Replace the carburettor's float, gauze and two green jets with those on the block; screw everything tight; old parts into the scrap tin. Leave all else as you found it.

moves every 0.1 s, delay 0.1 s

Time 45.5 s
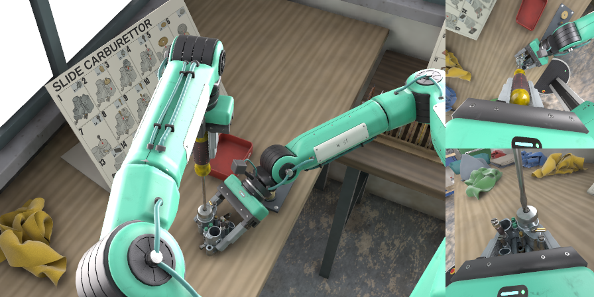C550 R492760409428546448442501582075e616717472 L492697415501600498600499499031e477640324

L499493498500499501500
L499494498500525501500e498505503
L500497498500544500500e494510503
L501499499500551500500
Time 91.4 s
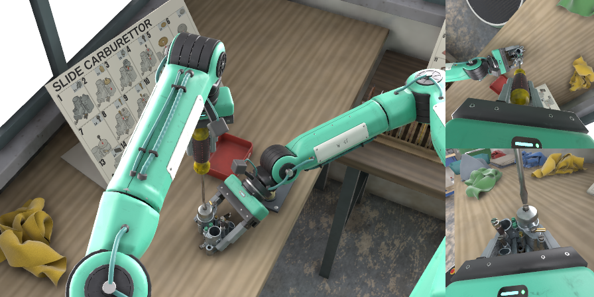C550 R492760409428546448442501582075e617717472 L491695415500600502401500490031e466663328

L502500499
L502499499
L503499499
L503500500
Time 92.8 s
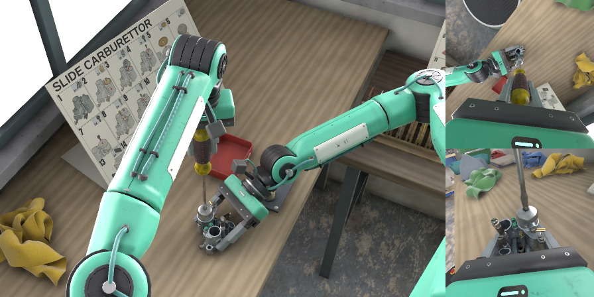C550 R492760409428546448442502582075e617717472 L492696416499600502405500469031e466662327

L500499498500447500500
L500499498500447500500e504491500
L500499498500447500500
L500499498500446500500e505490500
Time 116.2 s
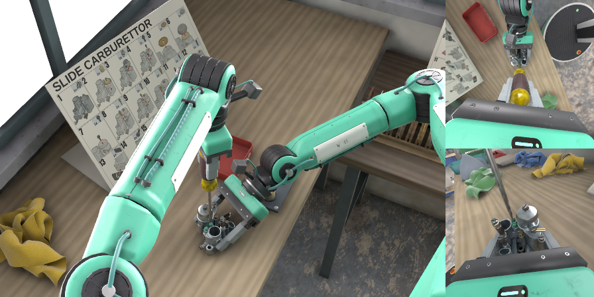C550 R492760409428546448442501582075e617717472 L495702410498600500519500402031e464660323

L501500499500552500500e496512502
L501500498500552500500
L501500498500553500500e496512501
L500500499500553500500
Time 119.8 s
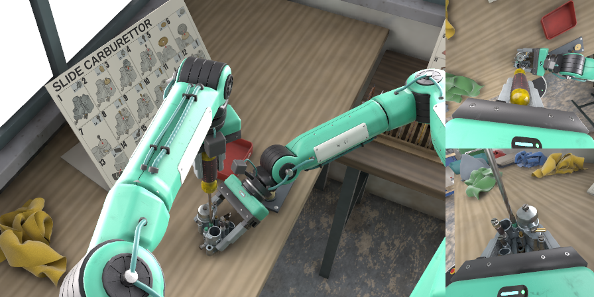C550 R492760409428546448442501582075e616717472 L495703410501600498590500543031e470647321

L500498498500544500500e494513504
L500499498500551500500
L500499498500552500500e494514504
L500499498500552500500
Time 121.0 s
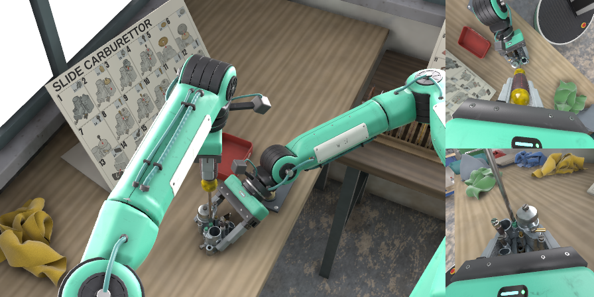C550 R492760409428546448442501582075e617717472 L495702410498600501480500402031e463663324

L500500498500552500500e496512501
L501500498500553500500
L501500499500549500500e498510503
L501500499500530500500
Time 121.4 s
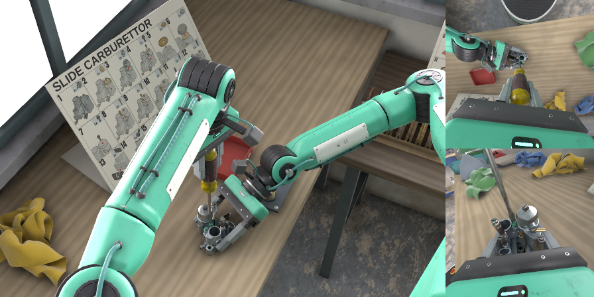C550 R492760409428546448442502582075e617717472 L495703410499600502417500445031e462668324

L501500499500511500500
L501500499
L502500500
L502499500
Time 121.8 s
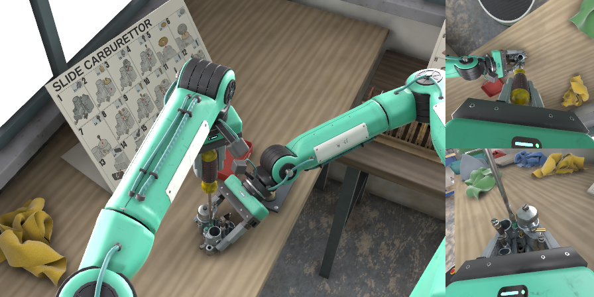C550 R492760409428546448442502582075e617717472 L495703411499600502408500461031e462668325

L502500500
L501500499501500499500
L500501498
hold
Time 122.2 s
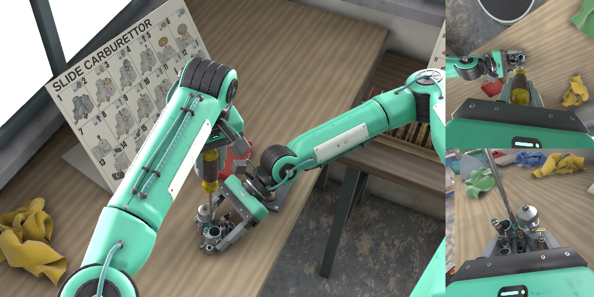C550 R492760409428546448442502582075e617717472 L495704411499600502408499461031e462668325

hold
hold
L500499498501478499500
L499499498501455499500e501493497
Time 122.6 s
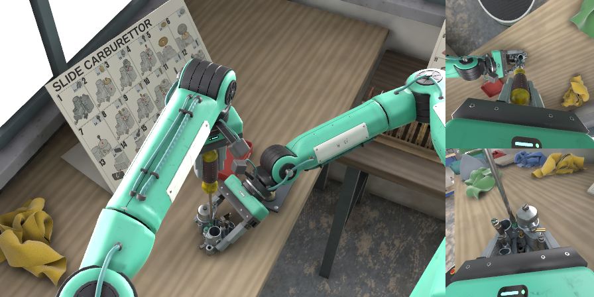C550 R492760409428546448442502582075e616717472 L495704411499600502410500457031e462668325

L499499498501447500500
L500499498500447500500e504490500
L500499498500446500500
L501499498500446500500e504490500
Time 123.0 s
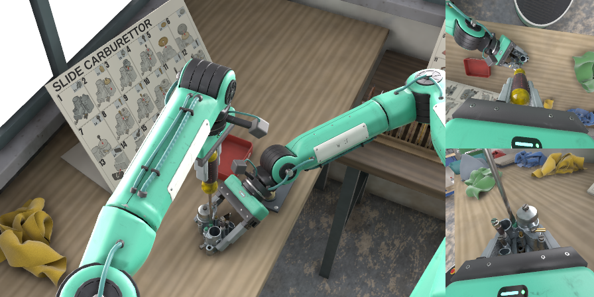C550 R492760409428546448442502582075e616717472 L495704410498600501467500406031e463664324

L501499498500447500500
L501499498500446500500e505489500
L500499498501446500500
L500499498501447500500e504490498
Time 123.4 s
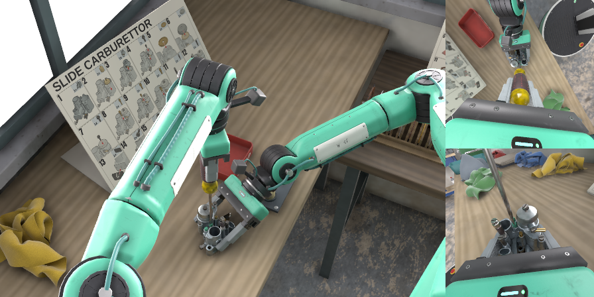C550 R492760409428546448442502582075e616717472 L495704410498600499546500411031e465659323

L500499498500447500500
L501499499500446500500e506488500
L501499499500446500500
L500499498500446500500e506488499
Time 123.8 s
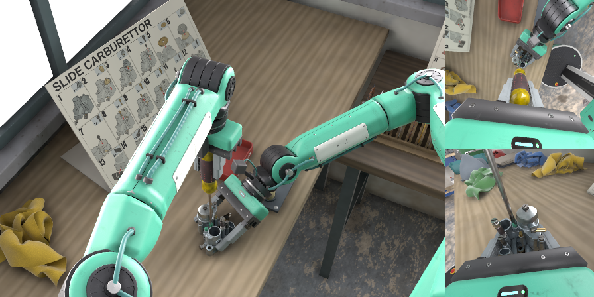C550 R492760409428546448442502582075e616717472 L495704410499600498596500471031e467653322

L500499498501446500500
L500498498500451500500e507488498
L500495499500473500500
L500493499500499500500
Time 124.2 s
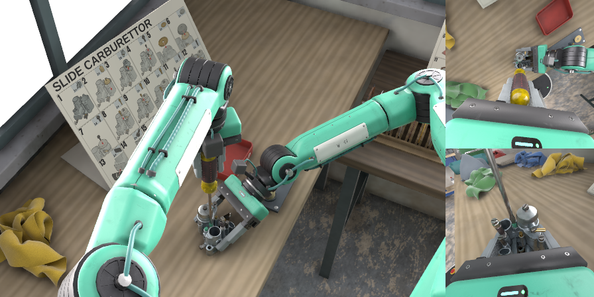C550 R492760409428546448442502582075e616717472 L495704410501600498591499542031e470648321

L500494498500525501500
L500497498500543501500e495512504
L500498498500551500500
L500499498500553500500e494514504
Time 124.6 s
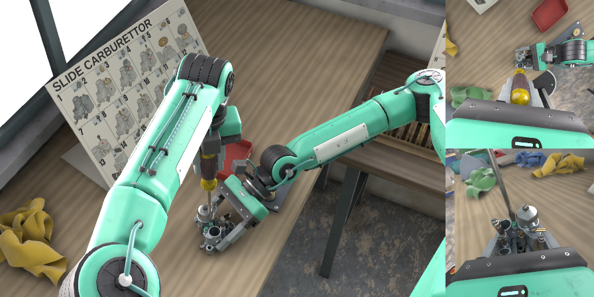C550 R492760409428546448442502582075e616717472 L495702410500600498600500501031e468652322

L500499498500553500500
L500499499500552500500e495513504
L500499499500552500500
L500499499500552500500e496512503
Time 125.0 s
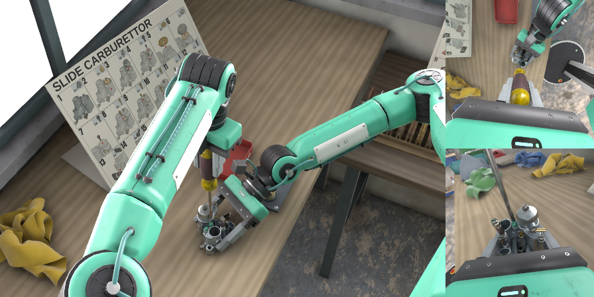C550 R492760409428546448442501582075e616717472 L495702410499600499571500429031e465658323

L500500498500552500500
L500499498500552500500e496512502
L500500499500553500500
L501500499500553500500e496512502
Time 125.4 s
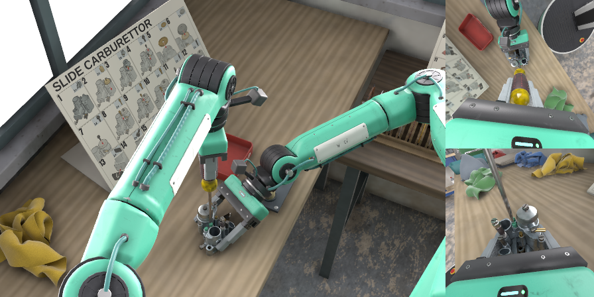C550 R492760409428546448442502582075e617717472 L494702410498600500500500400031e464663324

L501500499500552500500
L500500498500552500500e497511503
L501500498500553500500
L501500498501549500500e497511502
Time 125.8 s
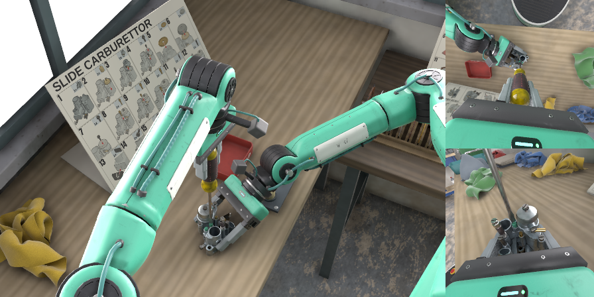C550 R492760409428546448442502582075e617717472 L494703410499600501429500430031e462667324

L501500499501531500500
L500500499
L501500499
L502499500500500500500
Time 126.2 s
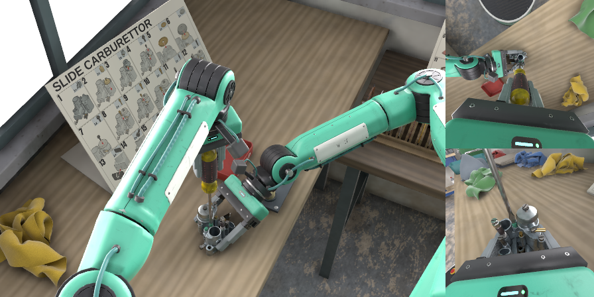C550 R492760409428546448442502582075e617717472 L495703410499600503408500461031e461669324

L502499501
L502500501
L501500499
L500501497
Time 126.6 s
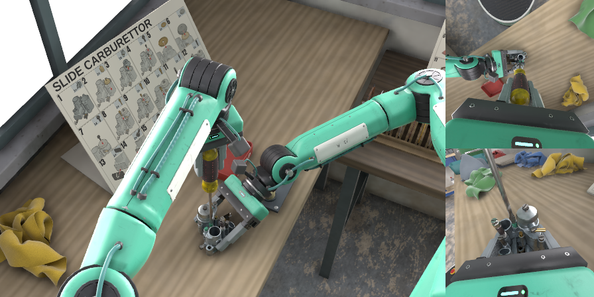C550 R492760409428546448442502582075e616717472 L495704411498600502408499461031e462669326

hold
hold
hold
L500499499500478499500
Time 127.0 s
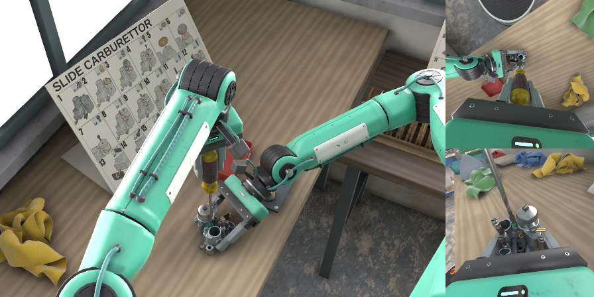C550 R492760409428546448442502582075e617717472 L495704411499600502408500461031e462669325

L499499498500455499500e502492499
L500499498501447499500
L501499498501447500500e503490499
L501499498500447500500
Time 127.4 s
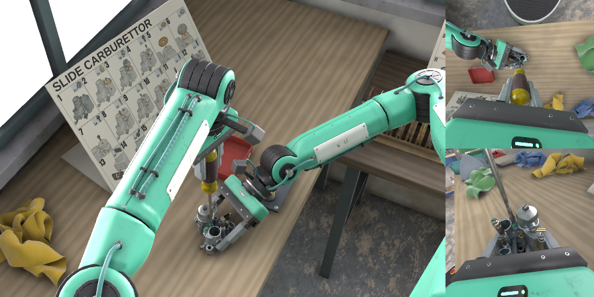C550 R492760409428546448442502582075e617717472 L495704410498600502449501414031e463665324

L500499498500446500500e504490500
L500499498500446500500
L500499498501446500500e504490499
L500499498500446500500
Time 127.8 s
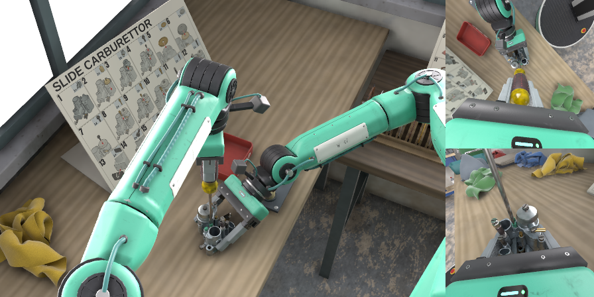C550 R492760409428546448442502582075e616717472 L495704410498600500526500404031e464660323

L500499498500446500500e505489500
L501499498500447500500
L501499498500447500500e506489499
L500499499500446500500
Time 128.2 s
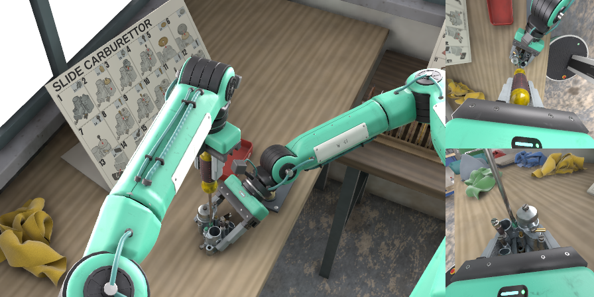C550 R492760409428546448442502582075e617717472 L495704410499600499588500452031e466655322

L500499499500446500500e506488499
L500499498500447500500
L501498498501451501500e506488498
L500495498501472501500
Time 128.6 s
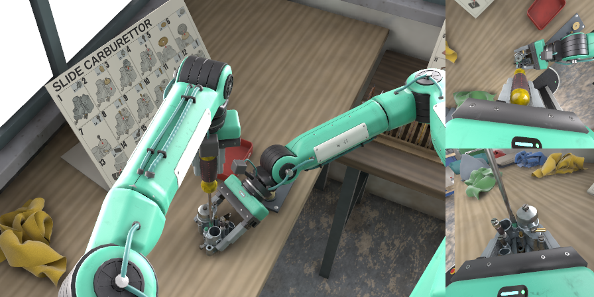C550 R492760409428546448442502582075e616717472 L495704410501600498596500529031e469650321

L500493499500499500500
L500494498500525500500
L500497498500544500500e496510504
L499499498500551500500
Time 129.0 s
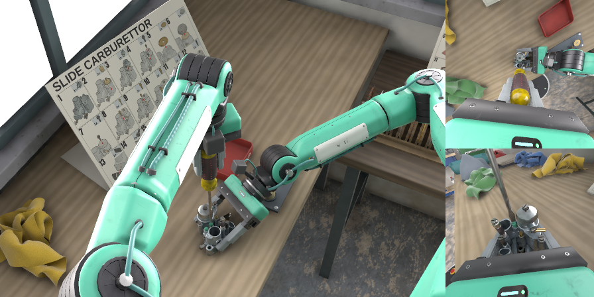C550 R492760409428546448442502582075e617717472 L495702410500600498598500520031e468651321

L500498499500552500500
L500499498500552500500e495514504
L500499498500552500500
L500499498500552501500e496512504
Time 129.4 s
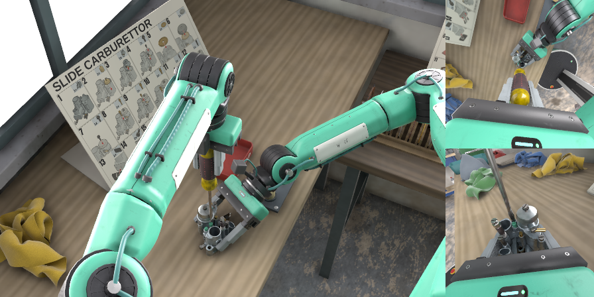C550 R492760409428546448442502582075e616717472 L495702410499600499583500445031e466657323

L500499499500552500500
L501499499500553500500e496511503
L500500499500553500500
L500500498500552500500e496512502
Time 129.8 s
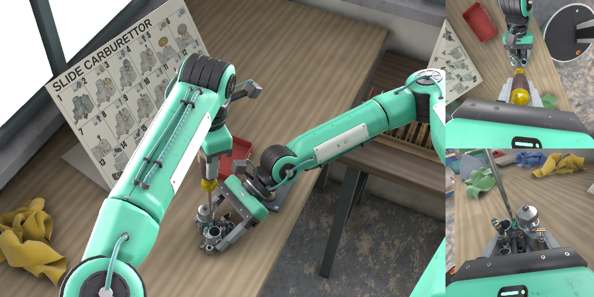C550 R492760409428546448442501582075e616717472 L495702410498600500519500402031e464662324

L500500499500552500500
L501500499500552500500e497511502
L501500499500552500500
L500500498500552500500e497511502
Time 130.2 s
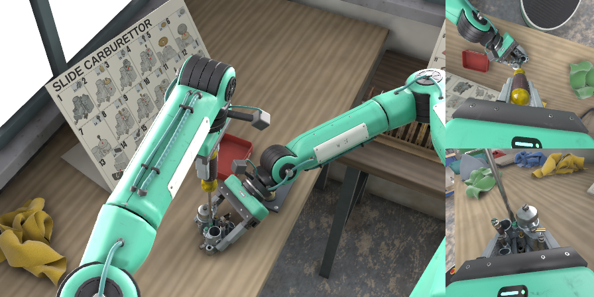C550 R492760409428546448442501582075e616717472 L495702410498600501444500417031e462666324

L500500498500549500500
L501500498501531500500
L501501499
L501500499500502500500
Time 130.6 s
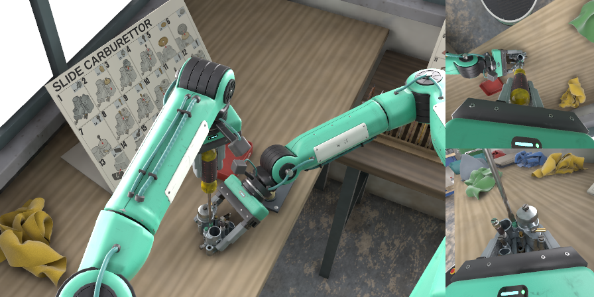C550 R492760409428546448442501582075e617717472 L495703410499600503408500460031e461670325

L502499500
L503499501
hold
L501500499
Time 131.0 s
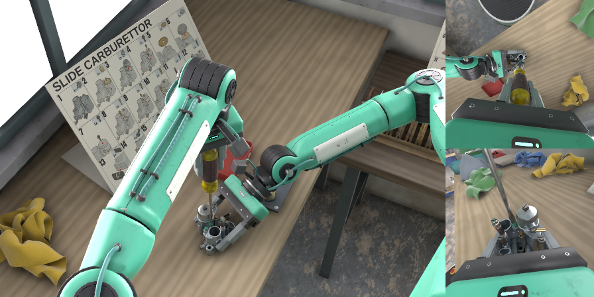C550 R492760409428546448442502582075e617717472 L495703411498600502408499461031e462669326

L499501497
hold
hold
hold
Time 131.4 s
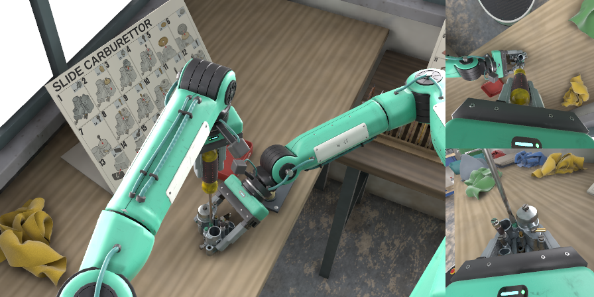C550 R492760409428546448442502582075e617717472 L495704411499600502408500461031e461670325

L500499499500477500500e502494500
L500499498500455500500
L500499498501447500500e503491500
L500499498501447500500
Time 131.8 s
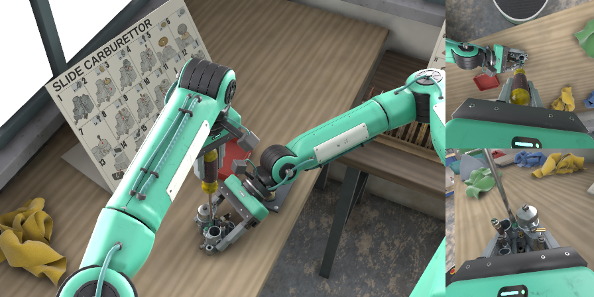C550 R492760409428546448442502582075e616717472 L495704411498600502433500426031e462667324

L500499498500447500500e504490500
L500499499500447500500
L501499498500446500500e504490500
L500499498501446500500
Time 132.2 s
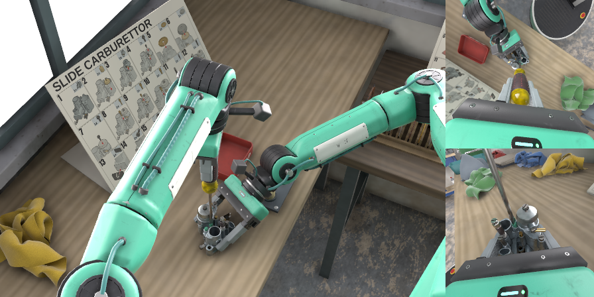C550 R492760409428546448442502582075e616717472 L495704410498600500506500400031e464662324

L500499498501446500500e504490499
L500499499500447500500
L501499499500447500500e506489500
L500499498501446500500
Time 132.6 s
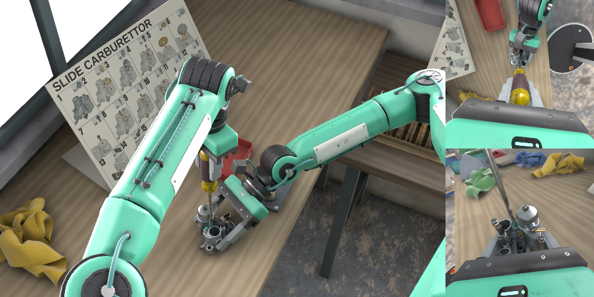C550 R492760409428546448442502582075e616717472 L495704410499600498576500435031e466657323

L500499498501446500500e504489497
L500499499500446500500
L500499499500447500500e506488499
L501498498501451501500
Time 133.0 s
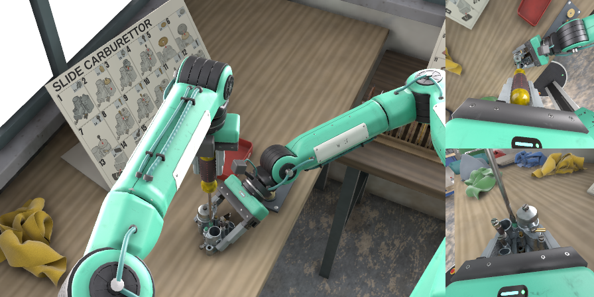C550 R492760409428546448442502582075e616717472 L495704410501600498599500511031e468652322

L500495498501473501500
L500493499500499500500
L500494498500525500500e499505503
L500497498500544500500e496510504
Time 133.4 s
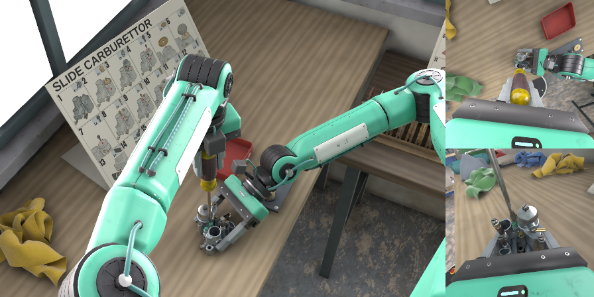C550 R492760409428546448442501582075e616717472 L495702410501600498593500536031e469651321

L500498498500551500500
L499499498500552500500e495514505
L500500498500552500500
L501499499500552500500e496513504
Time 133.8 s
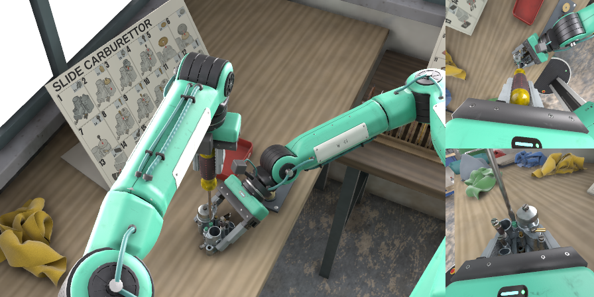C550 R492760409428546448442502582075e616717472 L495702410500600498592500462031e466656323

L500499499500552500500
L500499498500553501500e496512503
L500499498500552500500
L500499499500552500500e496511502
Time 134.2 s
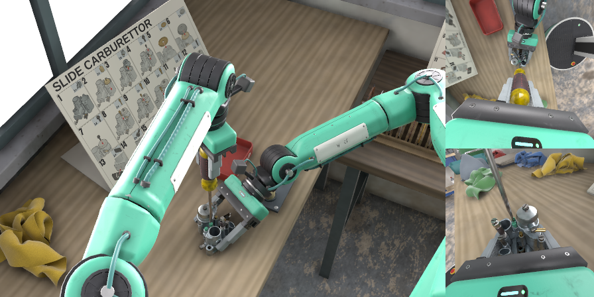C550 R492760409428546448442502582075e616717472 L495702410498600499538500407031e464661324

L500500499500552500500
L501500499500553500500e497511503
L500501498500553500500
L500500498501552500500e496511501
